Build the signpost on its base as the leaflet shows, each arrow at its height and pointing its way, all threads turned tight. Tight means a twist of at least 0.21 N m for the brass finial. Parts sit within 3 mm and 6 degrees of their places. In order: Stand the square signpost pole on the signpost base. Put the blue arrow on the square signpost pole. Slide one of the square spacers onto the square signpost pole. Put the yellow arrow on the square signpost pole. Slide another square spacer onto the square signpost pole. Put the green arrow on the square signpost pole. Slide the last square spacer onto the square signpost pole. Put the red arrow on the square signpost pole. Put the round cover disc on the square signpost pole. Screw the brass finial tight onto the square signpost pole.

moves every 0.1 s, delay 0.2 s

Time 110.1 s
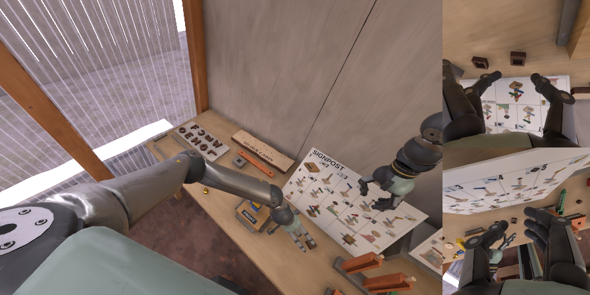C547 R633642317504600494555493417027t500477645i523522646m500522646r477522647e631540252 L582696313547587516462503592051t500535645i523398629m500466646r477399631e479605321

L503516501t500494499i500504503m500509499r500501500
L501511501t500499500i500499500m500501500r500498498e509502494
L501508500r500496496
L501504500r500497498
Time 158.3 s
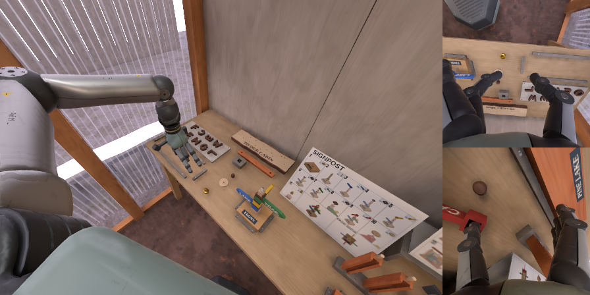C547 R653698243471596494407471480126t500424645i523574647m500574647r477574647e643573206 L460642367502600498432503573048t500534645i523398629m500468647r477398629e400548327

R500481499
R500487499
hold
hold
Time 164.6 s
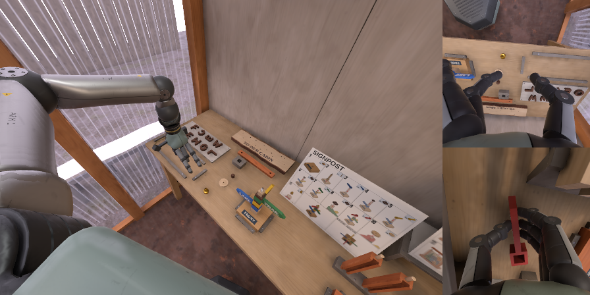C547 R687700239512598486450493413006t500486644i523509646m500509647r477510647e643573211 L460642367502600498432503573048t500534645i523398629m500468647r477398629e400548327

R499496500
hold
hold
R490495498500501500500
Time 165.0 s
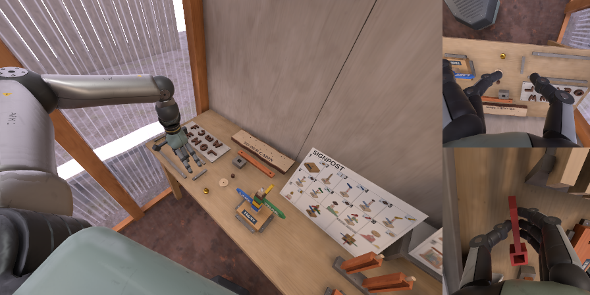C547 R687697239512598485450493413006t500486644i523509646m500509647r477510647e643572210 L460642367502600498432503573048t500534645i523398629m500468647r477398629e400548327

R481491496500503500500
R473487494500505500500
R467486493500506500500
R460484492500507501500
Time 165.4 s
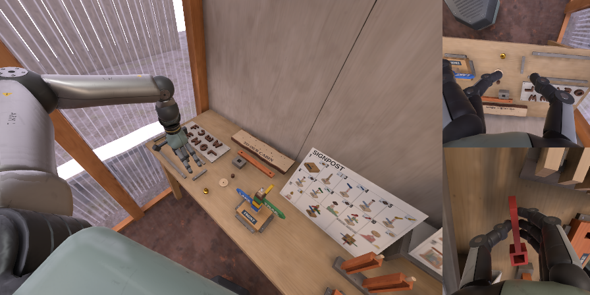C547 R681695238511598485448493415006t500486644i523509646m500509647r477510647e643570206 L460642367502600498432503573048t500534645i523398629m500468647r477398629e400548327

R455482491500509501500
R450480491500511500500
R445478490500513500500
R443477489500514501500
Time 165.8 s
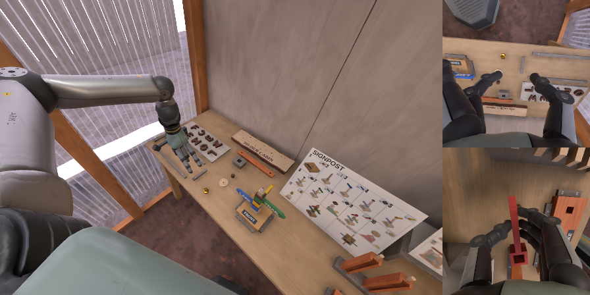C547 R663688234509598484438493422006t500486644i523509646m500509647r477510647e643566195 L460642367502600498432503573048t500534645i523398629m500468647r477398629e400548327

R442477489500515501500
R441479492500515501500
R440481495500516501500
R440484501500517501500
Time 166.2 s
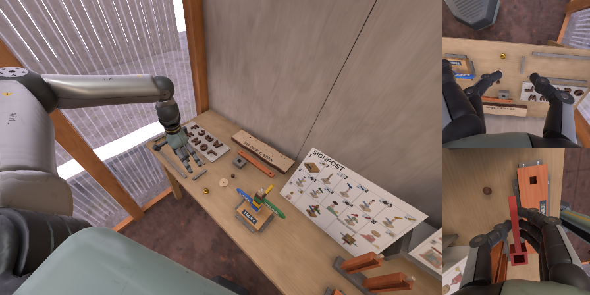C547 R639678231506598483423494437006t500486644i523509646m500509647r477510647e641563185 L460642367502600498432503573048t500534645i523398629m500468647r477398629e401548327

R439487507500517501500
R440491514500517502500e508506540
R440495519499518502500
R442497524500519501500
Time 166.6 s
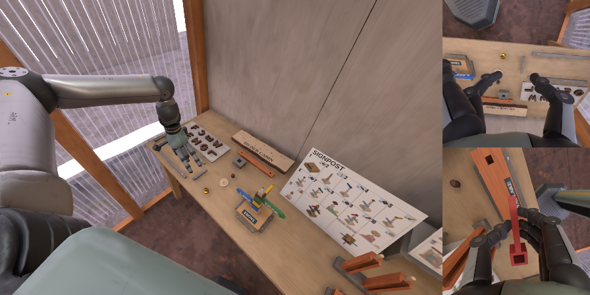C546 R612671232501598482410493458006t500486644i523509646m500509647r477510647e641563188 L460642367502600498432503573048t500534645i523398629m500468647r477398629e401548327

R441499525500519501500
R442499526500519501500
R442499526500519501500e489513570
R442499527500519501500e483513569
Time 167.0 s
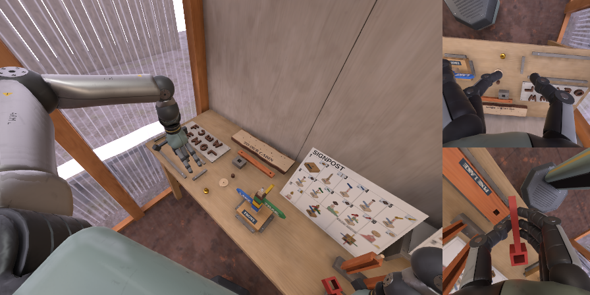C547 R584670244495598482401493487006t500486644i523509646m500509647r477510647e643569220 L460642367502600498432503573048t500534645i523398629m500468647r477398629e401548327

R445497528500518501500e477512564
R446494532501518501500e472502564
R450491535501518501500e468493560
R454487539500518501500e468492551
